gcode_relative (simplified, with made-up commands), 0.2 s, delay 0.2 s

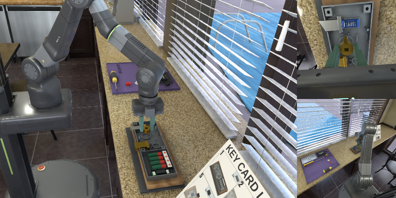R 468 -382 950, 0 0 -100, 100 -1 0, 29. Base. Camera 261 -1140 1544, 23 83 -51, 97 -24 5

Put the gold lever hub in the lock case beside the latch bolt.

G91 G1 X0.0 Y-0.1 Z-0.7 A0.1 B0.0 C-0.2 S0.3
